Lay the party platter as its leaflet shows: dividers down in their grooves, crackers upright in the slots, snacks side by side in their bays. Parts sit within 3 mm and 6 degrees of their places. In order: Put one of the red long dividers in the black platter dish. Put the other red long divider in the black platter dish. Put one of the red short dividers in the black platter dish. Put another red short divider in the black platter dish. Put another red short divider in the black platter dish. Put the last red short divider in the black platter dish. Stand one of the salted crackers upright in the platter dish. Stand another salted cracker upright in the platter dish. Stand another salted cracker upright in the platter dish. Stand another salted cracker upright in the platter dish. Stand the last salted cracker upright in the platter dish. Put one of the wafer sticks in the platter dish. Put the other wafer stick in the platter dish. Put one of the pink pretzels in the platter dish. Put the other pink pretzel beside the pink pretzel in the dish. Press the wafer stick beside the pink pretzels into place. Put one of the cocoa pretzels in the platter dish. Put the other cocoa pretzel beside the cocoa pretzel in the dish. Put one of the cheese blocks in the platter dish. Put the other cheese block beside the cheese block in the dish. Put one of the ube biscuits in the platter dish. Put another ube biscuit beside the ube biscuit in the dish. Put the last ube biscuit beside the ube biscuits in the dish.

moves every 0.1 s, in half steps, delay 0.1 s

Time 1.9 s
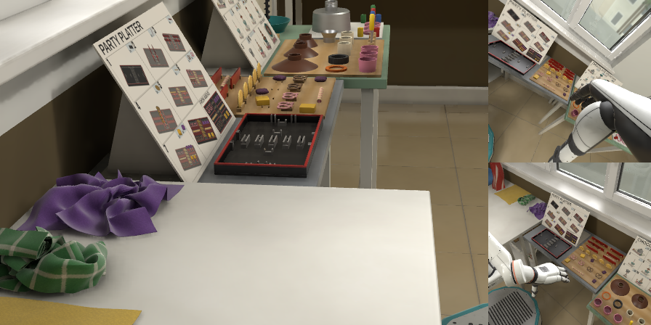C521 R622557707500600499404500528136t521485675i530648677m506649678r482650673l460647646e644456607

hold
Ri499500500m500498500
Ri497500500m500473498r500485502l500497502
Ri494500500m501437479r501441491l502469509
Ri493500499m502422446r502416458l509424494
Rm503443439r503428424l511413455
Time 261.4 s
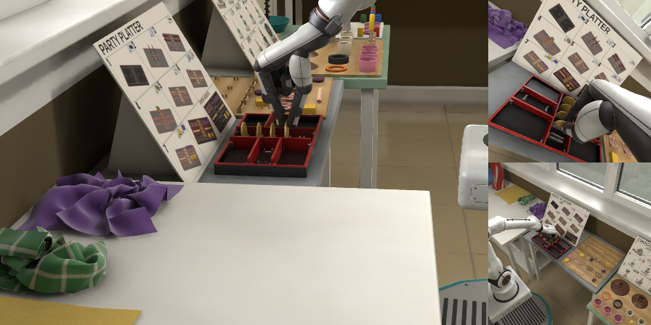C521 R515619620503600501404502530000t521553677i524572678m509564589r486561580l469559572e636502621

hold
hold
hold
Rt502508498i500497499
Rt499500500i500501500
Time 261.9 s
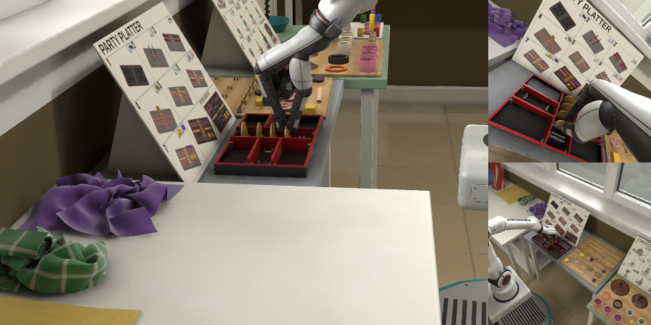C521 R515620620503600501404502530000t521553677i524572678m509564589r486561580l469559572e635502621

Rt500499500
Rt500499500i500502501
Rt500499499i499504501
Rt501499499i499505501
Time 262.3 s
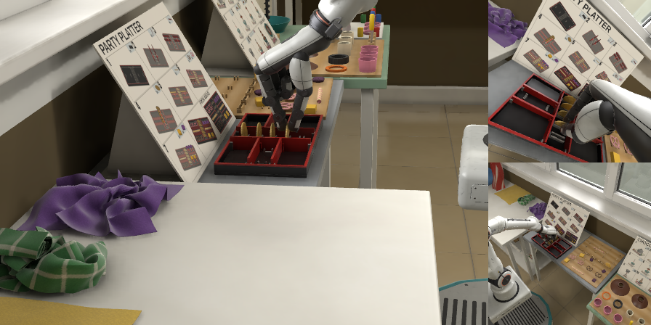C521 R515620620503600501404502530000t521549678i524571678m509564589r486561580l469559572e635502621

Rt501495499i498517502m500498506r500500504l501498504
Rt501495499i497521502m500499508r500499506l500498504
Rt500498499i498511499m500499507r500498505l501497508
Rt500502500i499505499r500497508l500499505
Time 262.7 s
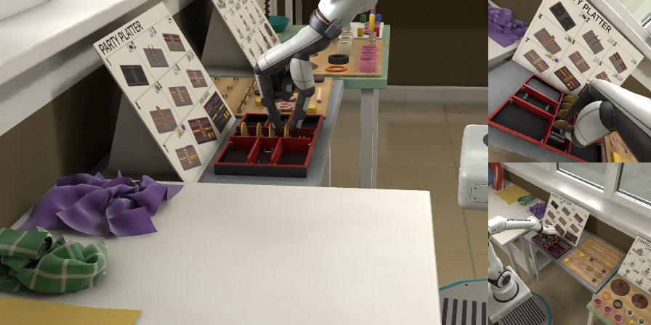C521 R515620620503600501404502530005t521545677i523580679m509562594r486560583l469558575e635502621

R499500502t500505500m500500503r499500505l500500505
R502498501t500505500m500500503r499501505l500500502
R504490500i499506501m500500503r500500503l501500502
R504480500i499505501m500500503l501500502
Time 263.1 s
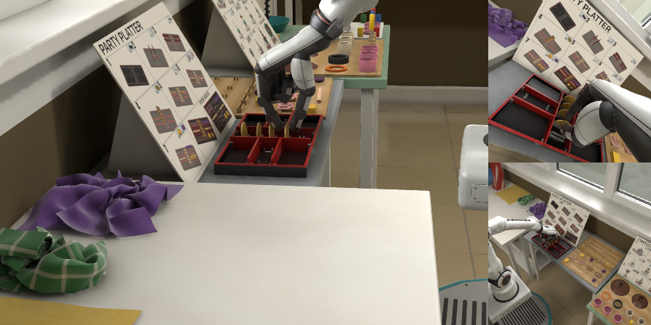C521 R515620620502600501404502529002t521549676i523581677m509563599r485559590l469557582e636502621

R503472514m500500503r500499502l501500502
R498468537500498500500i500499500m500500503r500499502
R494474565i500497500m500500503l501499501
R490486589500498500500
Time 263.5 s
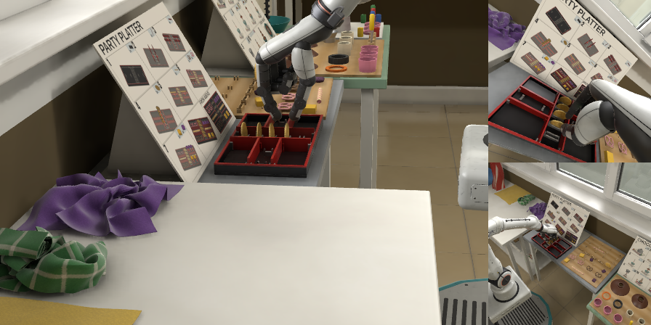C521 R516615624502600501404502529003t522550676i522586678m509563603r486558593l470556584e639502621

R489496602500496500500m500499502
R488498607
R490498608502496501500
R490498608
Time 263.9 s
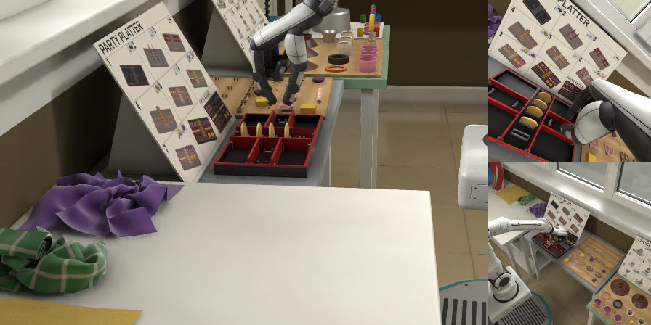C521 R513613644503600499404503527001t521550676i522583678m509562606r486557594l470556584e635502621

R490498608502498501500
R491500606502496501500
R491500606
R489498605503496502500
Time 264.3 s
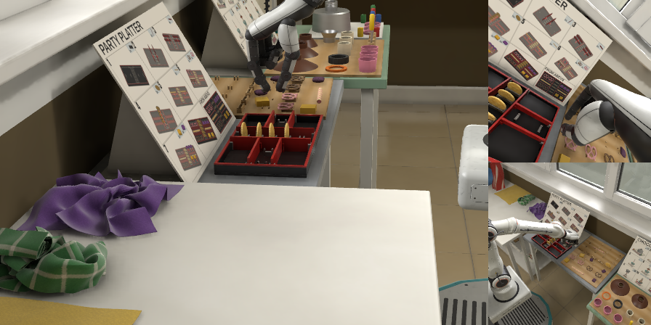C521 R511613667502600499403503523001t522550676i522583678m509562606r486557594l470556584e626503625

R489498605
R491498603502498501500
R491498603502496501500
R489498602
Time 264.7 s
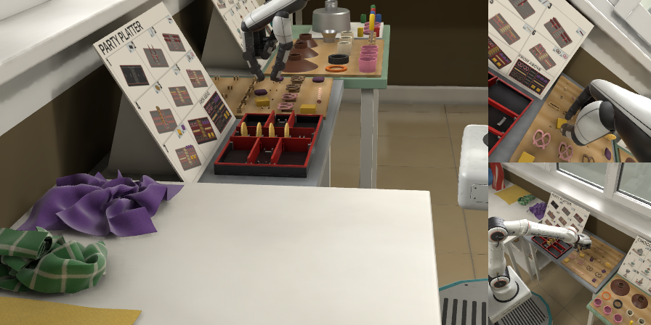C521 R508613690502600499402502521001t521550676i522583678m509562606r486557594l470556584e617505634

R489498602502498501500
R491498603502498501500
R489498602501496503500
R491498603
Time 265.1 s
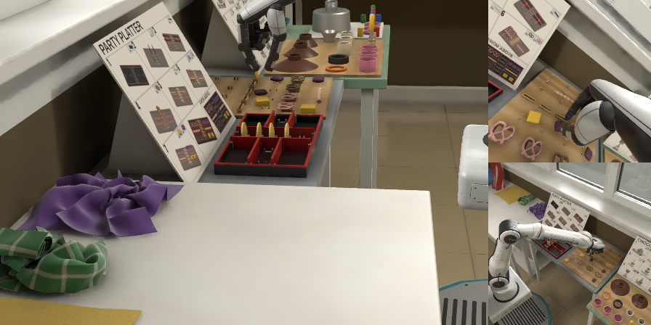C521 R506613713502600499402502518001t521550676i522583678m509562606r486557594l470556584e608510646

R490500601502498501500
R490500593503498502500
R490502582502498504500
R495504563
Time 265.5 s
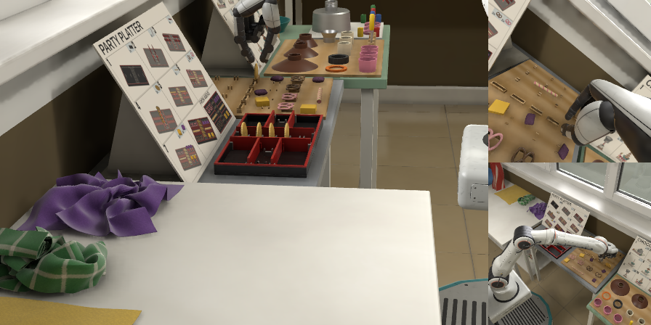C521 R503613735501600499401501515001t521550676i522583678m509562606r486557594l470556584e601519660

R498504539502500501500
R499502516
hold
hold
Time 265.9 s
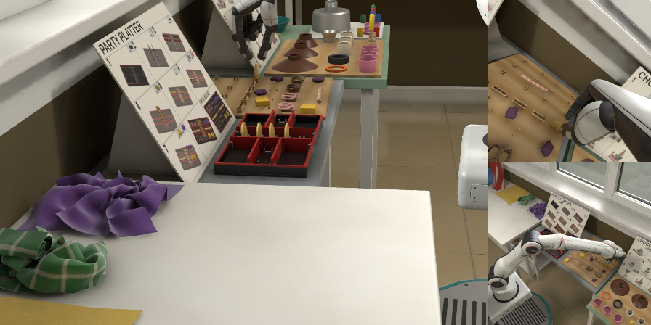C521 R502614745500600498401501514001t521550676i522583678m509562606r486557594l470556584e598525667

hold
hold
hold
hold
R500496496
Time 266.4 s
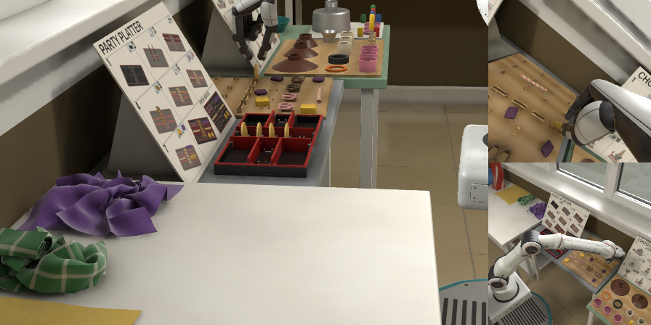C521 R502614745500600499401500515001t521550676i522583678m509562606r486557594l470556584e598525667

hold
hold
hold
R502514497t500498500i500502500
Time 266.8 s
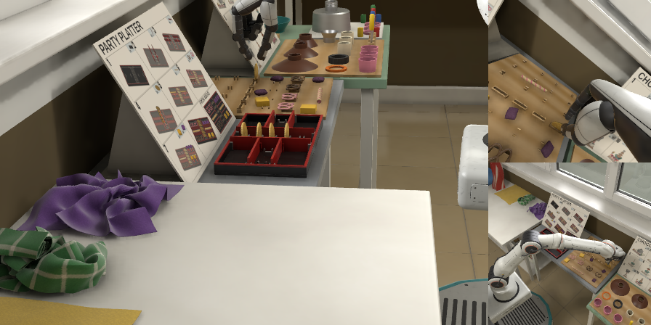C521 R502614744500600499401500515001t521550676i522583678m509562606r486557594l470556584e598525667

R502528494
R502530494
R502518497
R501508498
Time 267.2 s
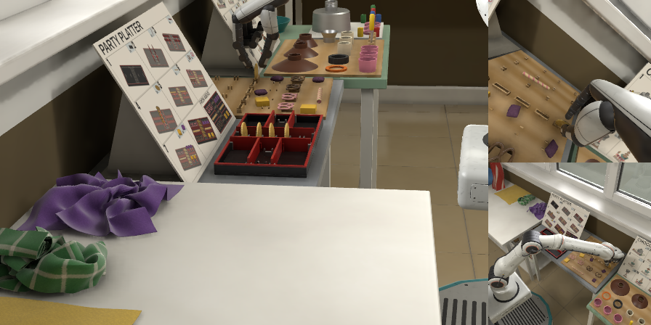C521 R502619744500600499401500515003t521548676i523584678m509562606r486557594l470556584e598525667

R501502498
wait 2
Rt500504500i500496500
hold
Rt500504500i500496500
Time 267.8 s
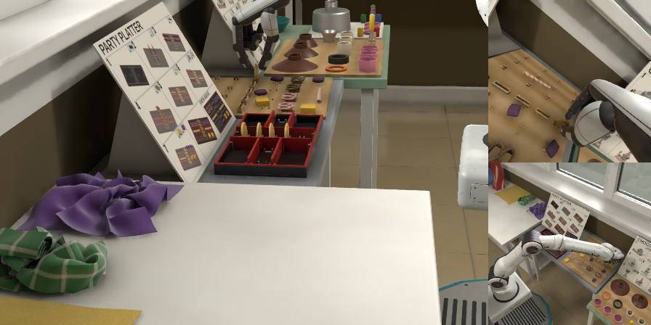C521 R502620744500600499401500515003t521549676i523584678m509562606r486557594l470556584e598525667

Rt500504500i501496500
Ri501496500
Rt500503500i501496500
Rt500504500i500495500
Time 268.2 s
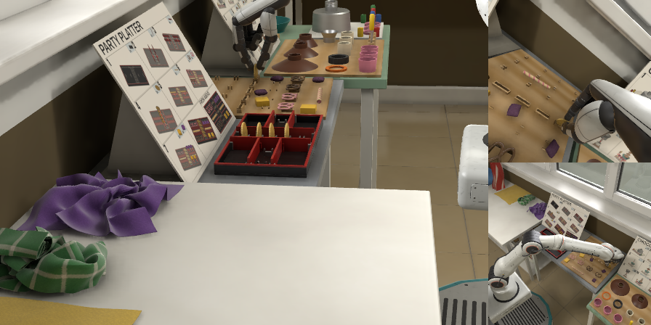C521 R502620744500600499401500515000t522554676i523578678m509562606r486557594l470556584e598525667

Rt500502499i500498499r500500499
Rt501506498i501494498m500500497r500501497l500500498
Rt501510496i502491496m500499495r500500496l501500496
Ri502490496r500500496
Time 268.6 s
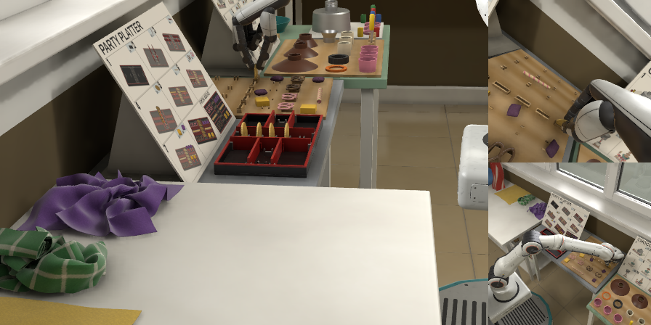C521 R502620744500600499401500515000t522555676i523577678m509562605r486557593l470556584e598525667

Rt501510497i502489496m500500495r500500496l501501496
Rm500500495r500500496l501501496
Rr500500496
Rm500500496r500501496l500501497
